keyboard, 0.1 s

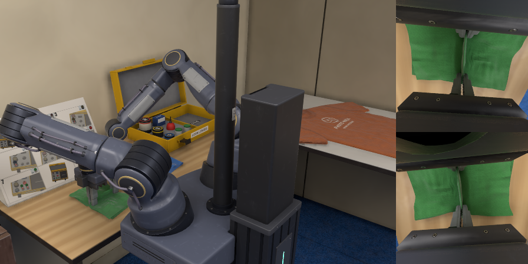R -301 763 1298, -8 99 -11, -81 0 59, 3. L -359 764 1218, 0 100 0, 81 0 -59, 4. Base. Camera 778, 0 38 92, 100 0 0

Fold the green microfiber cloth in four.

R> x2 L> x3
